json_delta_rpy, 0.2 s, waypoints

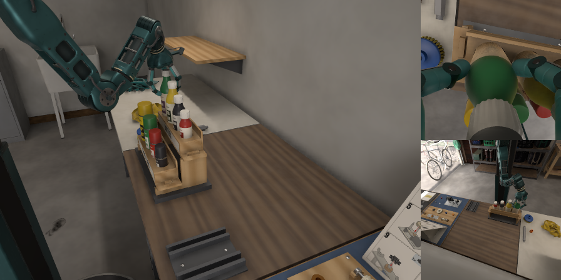R 431 298 283, 15 2 -99, -21 -98 -5, 52, tips 0 -34 152, 30 17 152, -29 17 152. Base. Camera 306 -741 619, 24 85 -47, 96 -28 -1

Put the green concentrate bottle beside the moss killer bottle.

{"arm": {"position": {"x": 0.0, "y": 0.0, "z": 6.0}, "rotation": {"roll": 0.6, "pitch": -0.5, "yaw": 0.2}, "grip": 0.39, "thumb": {"thumb_x": 0.0, "thumb_y": -3.4, "thumb_z": 0.3}, "index": {"index_x": 2.3, "index_y": 1.7, "index_z": 0.2}, "middle": {"middle_x": -2.6, "middle_y": 1.6, "middle_z": 0.2}}, "base": {"forward": -0.4, "left": 0.0, "turn_left": 0.0}}
